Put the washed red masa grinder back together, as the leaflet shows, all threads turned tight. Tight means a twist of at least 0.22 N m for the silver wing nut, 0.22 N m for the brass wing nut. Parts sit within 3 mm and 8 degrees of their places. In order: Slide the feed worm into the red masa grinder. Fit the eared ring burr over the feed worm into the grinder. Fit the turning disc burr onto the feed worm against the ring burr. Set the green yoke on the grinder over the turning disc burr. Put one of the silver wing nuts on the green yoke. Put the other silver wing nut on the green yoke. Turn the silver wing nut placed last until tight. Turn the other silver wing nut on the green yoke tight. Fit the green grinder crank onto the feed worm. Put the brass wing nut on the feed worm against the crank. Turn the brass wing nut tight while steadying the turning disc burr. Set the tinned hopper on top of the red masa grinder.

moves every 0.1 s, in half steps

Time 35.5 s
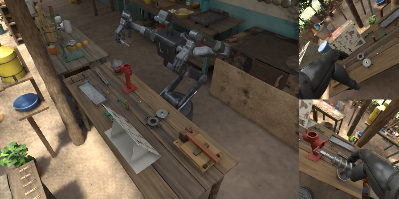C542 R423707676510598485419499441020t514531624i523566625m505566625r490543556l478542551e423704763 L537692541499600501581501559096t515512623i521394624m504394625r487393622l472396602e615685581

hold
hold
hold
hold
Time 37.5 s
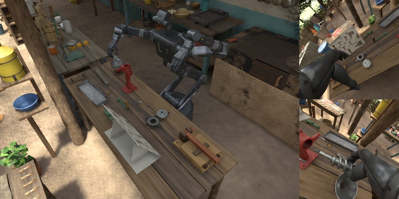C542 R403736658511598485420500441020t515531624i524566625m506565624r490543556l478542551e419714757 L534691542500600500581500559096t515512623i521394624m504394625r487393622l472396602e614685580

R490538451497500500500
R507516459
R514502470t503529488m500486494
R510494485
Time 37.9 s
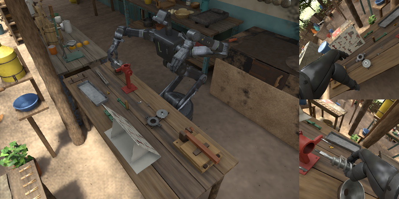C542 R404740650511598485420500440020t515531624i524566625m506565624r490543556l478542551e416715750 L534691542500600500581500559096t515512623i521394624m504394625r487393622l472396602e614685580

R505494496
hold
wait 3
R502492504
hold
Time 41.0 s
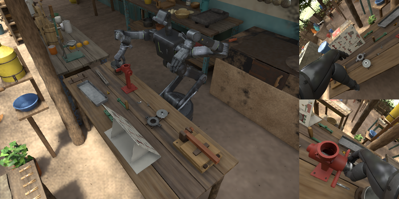C542 R424740625512599492419505441020t515531624i524566625m506565624r490543556l478542551e412710717 L534692542500600500581500559096t515512623i521394624m504394625r487393622l472396602e614685580

hold
hold
hold
R500498503500500500500t503522492i498487496m499489496
Rt501508498i499496499m500496499
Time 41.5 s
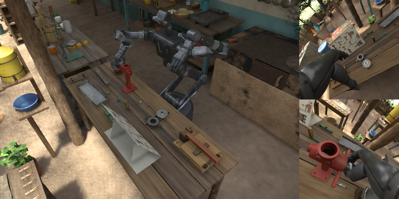C542 R424740625512599492419505441020t515530624i524566625m506566624r490543556l478542551e412710717 L534692542500600500581500559096t515512623i521394624m504394625r487393622l472396602e614685580

Rt500499500i500501500m500501500
Rt500499500i500501500
Rt500499500i500502500m501502500
Rt500498500i500502500m501502500
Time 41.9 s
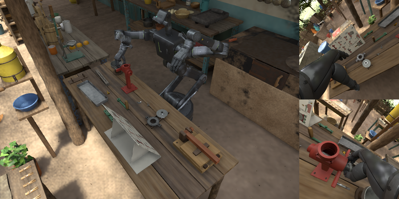C542 R424740625512599492419505441025t515528624i524569626m506568625r490543556l478542551e412710717 L534692542500600500581500559096t515512623i521394624m504394625r487393622l472396602e614685580

Rt500493500i499505500m501506500r500499501l500499501
Rt500486499i499511499m500513500r500500503
Rt500487500i499514499m500516500r500498506l501498505
Rt500493500i500507500m500509500r500499503l501499504
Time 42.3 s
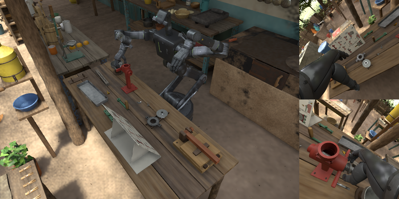C542 R424740625512599492419505441052t515515624i523581625m506583625r490542560l478540554e412710717 L534692542500600500581500559096t515512623i521394624m504394625r487393622l472396602e614685580

Ri500501500m500500501r500497504
Ri500497500m500496500r500498504l500500502
R499498504502500501500i500498500
R491500516505500506500l500500502
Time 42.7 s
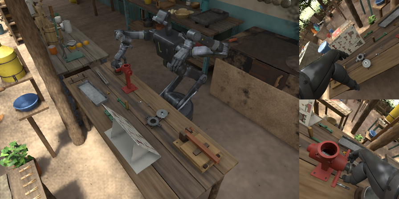C542 R424740625512599493419505441050t515514624i524579625m506580625r490539565l478539557e412710717 L534692542500600500581500559096t515512623i521394624m504394625r487393622l472396602e614685580

R480502528509500511500t500503500i500498500m500498500r500501502l501500503
R472504539511498515500t500505500i500495500m500496500
R470502542510496517500m500496500e501490530
R474502540506498512500t500504500i500495500m500496500e501492533
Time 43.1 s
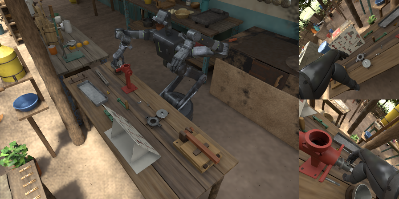C542 R417741633501600500420501440042t515519624i524575625m506576625r490540566l479539559e412709721 L534692542500600500581500559096t515512623i521394624m504394625r487393622l472396602e614685580

R481500530t500504500i500496500m500496500
R490498517t501500500i501500500m500500501
R494498508t501508499i500496500m500496500r500500499l500500499
Rt500501500i500499500m500498500r499500500l500499500
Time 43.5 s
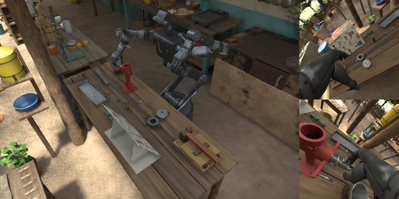C542 R415741636500600500420500440033t516524624i524571625m506572625r490540566l479539559e412709726 L534692542500600500581500559096t515512623i521394624m504394625r487393622l472396602e614685580

Rt500506499i499496500m500496499r500500499
R500498503t499498500i500501500m500499500r500500501l500500501
Ri500501500m500500501r500500501
Rm500501501r500500501
Rr500500499
Rt500501500i500498500m500496499r500500499
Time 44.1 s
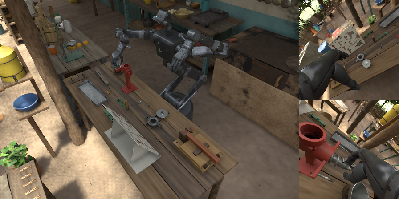C542 R415741636500600500420500440033t515523624i524571625m506571626r490540567l479539560e412709726 L534692542500600500581500559096t515512623i521394624m504394625r487393622l472396602e614685580

Rt500504500i500496500m500494499
Ri500496500m500495500
Rt500503500i500495500m500496500
Rt500503500i500495500m500496500
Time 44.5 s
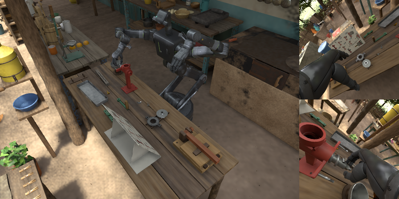C542 R415741636500600500420500440024t515526624i524567625m506565625r490540566l479539560e412709726 L534692542500600500581500559096t515512623i521394624m504394625r487393622l472396602e614685580

Ri500495500m500495500
Rt500503500i500495500m500495500
Rt500503500i500495500m500495500
Rt500503500i500495500m500495500
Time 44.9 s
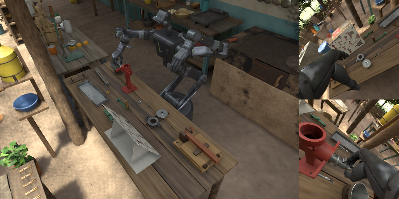C542 R415741636500600500420500440015t515529624i524561626m506559625r490540566l479539560e412709726 L534692542500600500581500559096t515512623i521394624m504394625r487393622l472396602e614685580

Rt500503500i500495500m500495500
Rt500504500i500494500m500495500
Rt500499501i500499500m500495500
Rt500503499i499497498m500498498l500500499
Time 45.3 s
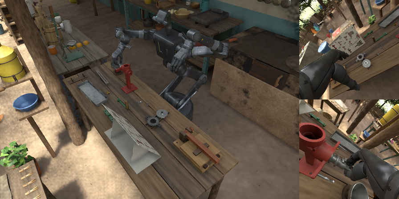C542 R415741636500600500420500441010t515531625i524557626m507555626r490540566l479539560e412709726 L534692542500600500581500559096t515512623i521394624m504394625r487393622l472396602e614685580

Rt501509497i499495497m499497497r500500498l500500498
R503500502t501515495i499492497m499495496r500500497l501500497
Rr500500497
Rr500500497l501501497
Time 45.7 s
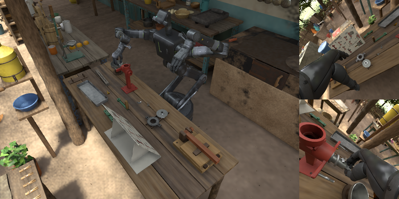C542 R415741636500600500420500441008t515533624i524557625m506554624r490540563l479539557e412709726 L534691542500600500581500559096t515512623i521394624m504394625r487393622l472396602e614685580

R503492500r500500497
R505488496m500495498r500500497l500500498
R509488487t502513496r500500497l500500498
R517494480
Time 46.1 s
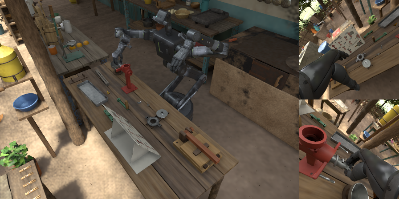C542 R416740635500600500420500441008t515533624i524557625m506554624r490540560l479540554e412708724 L534691542500600500581500559096t515512623i521394624m504394625r487393622l472396602e614685580

R521498473i498492497r500501497l500501498
R525498471
R525498471
R523496475t503512496r499501499l500501499
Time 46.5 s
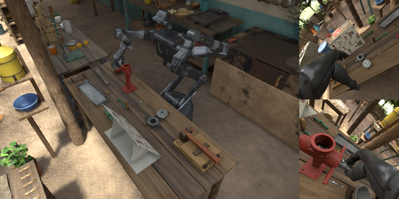C542 R420740629500600500420500440007t514533624i524557625m506554625r490541557l478541552e412707717 L534692542500600500581500559096t515512623i521394624m504394625r487393622l472396602e614685580

R519498480
R514498488
R509498494m499494497r500502499l500500499
hold
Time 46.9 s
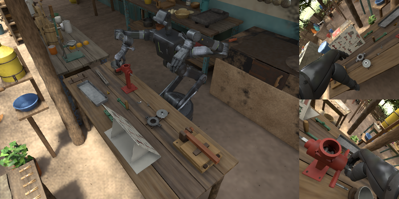C542 R423740626500600500420500441007t514533623i524557625m506554625r490542556l478542551e413707713 L534692542500600500581500559096t515512623i521394624m504394625r487393622l472396602e614685580

hold
hold
R502498501t503509498i499494498m500496498
R500498503t501503499i500498499m500498499
Rt500499500i500501500m500501500
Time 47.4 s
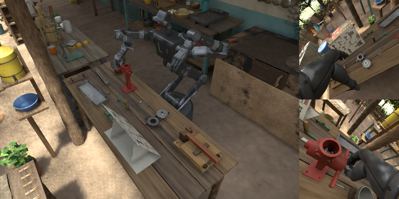C542 R423740626500600500420500440008t514532624i524557625m506555625r490543556l478542551e413707713 L534692542500600500581500559096t515512623i521394624m504394625r487393622l472396602e614685580

R502498504t500499500i500501500m500501500
Rt500498500i500502500m500502500
Rt500498500i500502500m500502500
Rt500494500i500507500m500507500r500499501l500499501
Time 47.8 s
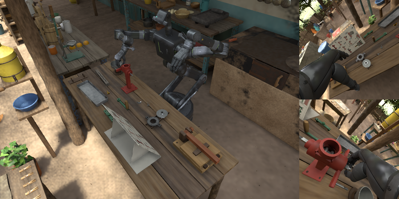C542 R423740626500600500420500440013t514530624i524560626m506558625r490543556l478542551e413707713 L534692542500600500581500559096t515512623i521394624m504394625r487393622l472396602e614685580

Rt501491500i500513499m500514499r500499502
Rt501494501i500513499m500511500r500498506l500499504
Ri500506500r500499504l501498505
R498496503i500500501r500499507l501499506
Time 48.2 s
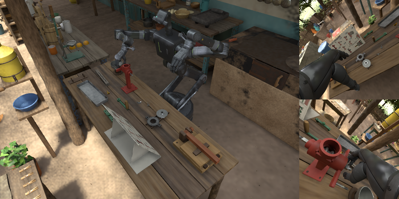C542 R423740626500600500420500440034t515523624i524573625m506570625r490541561l478540555e413707713 L534692542500600500581500559096t515512623i521394624m504394625r487393622l472396602e614685580

R497478508
R492458514t500499500i499500500m500502500r500499503e503474510
R490438527498506499500t500493500i500506500m500508500r500500502l501500502
R490430542497514498500t500487500i500512500m500513500r500500501
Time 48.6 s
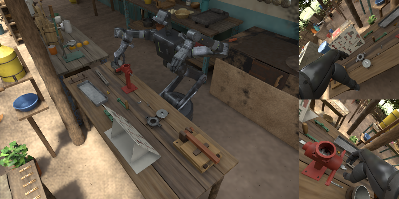C542 R422734627500600500419500441034t515522625i524572626m506572625r490540565l478539558e413703715 L534692542500600500581500559096t515512623i521394624m504394625r487393622l472396602e614685580

R494434567493528495500t500483500i500516500m500516500
R497448591490544493500t500482500i500517500m500517500e506468563
R498454606490554490500t500482500i500515500m500517500e516446580 Le500500500
R500454610490556490500t500483498i500513500m500517500e528434589
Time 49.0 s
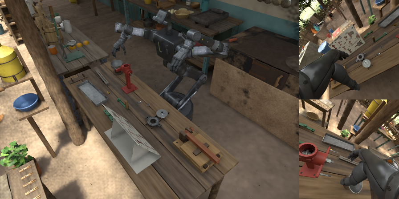C542 R420721645504600493406501467081t515498625i524594626m506595626r490540566l479539560e415695728 L534691542500600500581500559096t515512623i521394624m504394625r487393622l472396602e614685580

R500454613491558489500i500508499e536438592
R502456612492558487500i500507499e544442590
R500462603493554485500e549450584
R499464590495548487500e547458575
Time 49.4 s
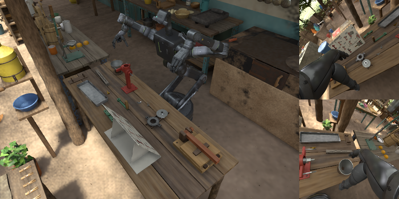C542 R421712667508598483401509507096t515488623i524605624m506606626r490540566l479539560e423684747 L534692542500600500581500559096t515512623i521394624m504394625r487393622l472396602e614685580

R499472570495536489500e538472554
R498480550497526493500e525486537
R499490526500514497500
R499494509
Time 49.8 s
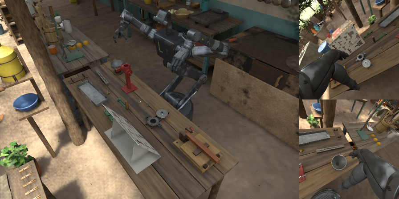C542 R421708678509597479405515526096t515488623i524605624m506606625r490540566l479539560e429680756 L534691542500600500581500559096t515512623i521394624m504394625r487393622l472396602e614685580

hold
hold
hold
hold
R497502500
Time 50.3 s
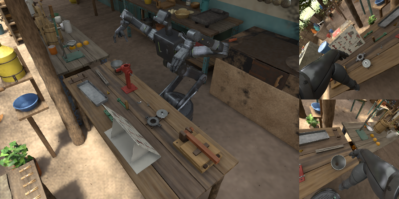C542 R420707678509597479405515526096t515488623i524605624m506606625r490540566l479539560e429680756 L534691542500600500581500559096t515512623i521394624m504394625r487393622l472396602e614685580

hold
hold
hold
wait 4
B501508507
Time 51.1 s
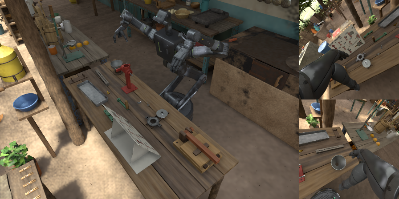C542 R420708678509597479405515526096t515488623i524605624m506606625r490540566l479539560e429680756 L534691542500600500581500559096t515512623i521394624m504394625r487393622l472396602e614685580

B502521519
B502536531
R508496486 B502546539
B502550542
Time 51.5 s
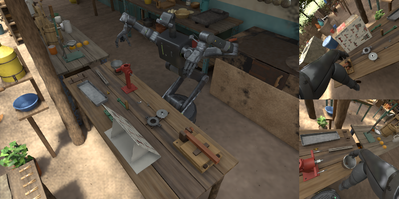C542 R431708652511597480402515516096t515488623i524605624m506606625r490540566l479539560e431680734 L558692528500600500574500567096t515512623i521394624m504394625r487393622l472396602e631686575

R503498497500500500500 B502545539
B502536532
B502521519
B501509509
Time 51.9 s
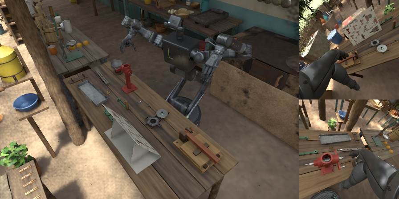C542 R442708631513597481401514508096t515488623i524605624m506606625r490540566l479539560e435681711 L579692519499600500569500573096t515512623i521394624m504394625r487393622l472396602e650685572

B503511511
B506525524
B509539536
B511547543
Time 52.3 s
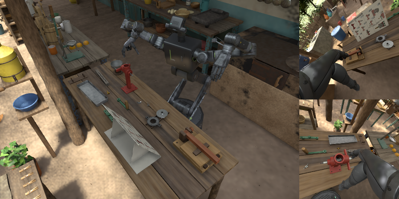C542 R450708613515597482401515500096t515488623i524605624m506606625r490540566l479539560e438680694 L596691512500600500562500578096t515512623i521394624m504394625r487393622l472396602e661685570

R512494487 B512547542
B510541537
B507529527
B503514514
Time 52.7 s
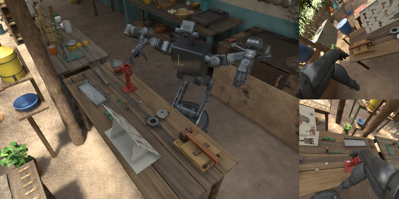C542 R467708588516597484402515490096t515488623i524605624m506606625r490540566l479539560e445680666 L622692501499600501554500584096t515512623i521394624m504394625r487393622l472396602e681685567

B503508508
B508516516
B514531530
B519543539
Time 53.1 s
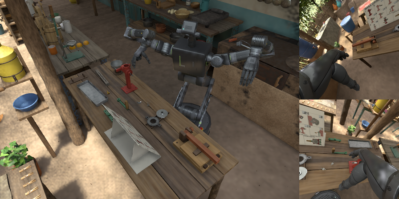C542 R473708575518597484402515484096t515488623i524605624m506606625r490540566l479539560e449680652 L633690499501600499549500587096t515512623i521394624m504394625r487393622l472396602e689685566

B521547542
B519544539
B514533530
B507517516
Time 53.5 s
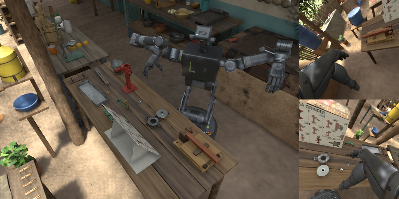C542 R494708546518598488405514474096t515488623i524605624m506606625r490540566l479539560e460680621 L662693487499600501539500592096t515512623i521394624m504394625r487393622l472396602e709685563

hold
hold
hold
hold
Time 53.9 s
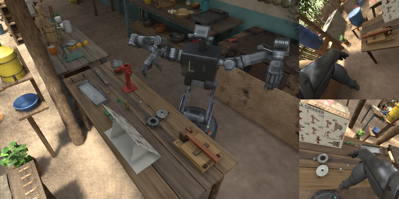C542 R492708549519597486405515474096t515488623i524605624m506606625r490540566l479539560e460681620 L659691490500600500539500592096t515512623i521394624m504394625r487393622l472396602e709685564

hold
hold
hold
hold
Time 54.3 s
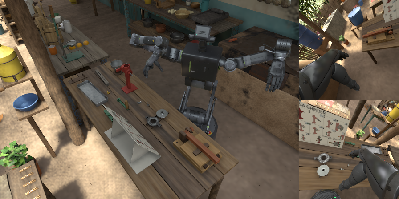C542 R493708548519597487405515474096t515488623i524605624m506606625r490540566l479539560e460680619 L661692489500600500539500592096t515512623i521394624m504394625r487393622l472396602e710685564

hold
hold
hold
hold
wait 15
